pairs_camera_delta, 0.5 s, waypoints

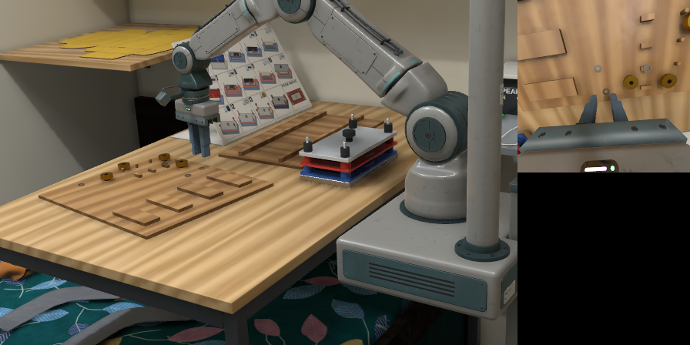R -137 -53 1912, 7 94 33, -67 -19 72, 25. Base. Camera 1461, -7 -94 -33

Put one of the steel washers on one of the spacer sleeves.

position x=+0 y=+36 z=+17 rotation rx=+0.0 ry=+0.0 rz=+0.1 | base forward=+0 left=+0 turn_left=+0.0
